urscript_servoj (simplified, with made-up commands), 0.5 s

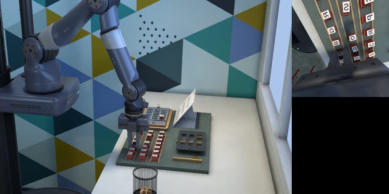R joints 18 59 94 1 27 -109, 462 -132 37, 0 1 -100, 100 0 0, 17. Torso joints 531. Base. Camera 736 -1555 785, -15 92 -36, 99 17 2
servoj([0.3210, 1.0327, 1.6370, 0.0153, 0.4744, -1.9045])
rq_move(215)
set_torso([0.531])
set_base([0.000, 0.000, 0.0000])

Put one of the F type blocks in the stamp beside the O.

servoj([0.3137, 0.9639, 1.6573, 0.0137, 0.5232, -1.8218])
rq_move(228)
set_base([0.000, 0.000, -0.0002])
